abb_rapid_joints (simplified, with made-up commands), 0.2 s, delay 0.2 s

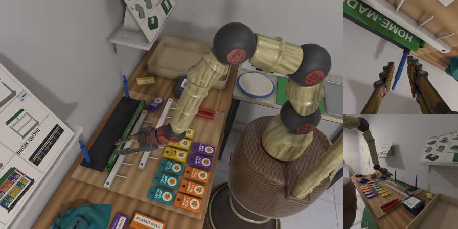R joints -15 17 47 101 4 -44 -27, 679 155 919, 83 17 -53, -40 84 -37, 30. Torso joints 256. Base. Camera 321 667 1832, 16 -63 -76, -96 -28 2
MoveAbsJ [-14.7,17.2,47.3,101.3,4.2,-44.1,-27.2], v10, fine, tool0;
g_MoveTo 29.7;
Set_torso [255.8];
Set_base [0.0,0.0,0.0];

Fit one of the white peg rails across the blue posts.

MoveAbsJ [-9.3,9.9,40.3,109.2,0.9,-16.6,-51.0], v300, fine, tool0;
